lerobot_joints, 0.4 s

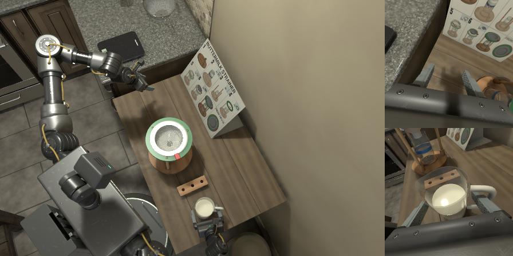R joints 56 73 -113 127 7 -4 -133, 368 -235 81, 41 75 -53, 88 -48 0, 104. L joints 117 62 -123 122 -55 -20 -40, 543 383 237, 53 -4 -84, -9 -100 0, 68. Torso joints 759. Base. Camera 147 -336 1592, 27 27 -92, 75 -66 3
{"right_j1.pos": 55.8, "right_j2.pos": 73.4, "right_j3.pos": -112.6, "right_j4.pos": 126.6, "right_j5.pos": 7.0, "right_j6.pos": -4.1, "right_j7.pos": -133.3, "right_grip.pos": 94, "left_j1.pos": 116.5, "left_j2.pos": 61.6, "left_j3.pos": -123.1, "left_j4.pos": 121.8, "left_j5.pos": -55.3, "left_j6.pos": -19.9, "left_j7.pos": -40.4, "left_grip.pos": 62, "t1.pos": 758.8, "forward.pos": 0.0, "left.pos": 0.0, "turn_left.pos": 0.0}

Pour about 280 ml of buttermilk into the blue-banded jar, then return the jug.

{"right_j1.pos": 55.1, "right_j2.pos": 71.0, "right_j3.pos": -112.2, "right_j4.pos": 125.6, "right_j5.pos": 7.7, "right_j6.pos": -5.5, "right_j7.pos": -133.1, "right_grip.pos": 94, "left_j1.pos": 116.5, "left_j2.pos": 61.6, "left_j3.pos": -123.1, "left_j4.pos": 121.7, "left_j5.pos": -55.3, "left_j6.pos": -19.9, "left_j7.pos": -40.4, "left_grip.pos": 62, "t1.pos": 758.8, "forward.pos": -0.2, "left.pos": 0.0, "turn_left.pos": 0.0}
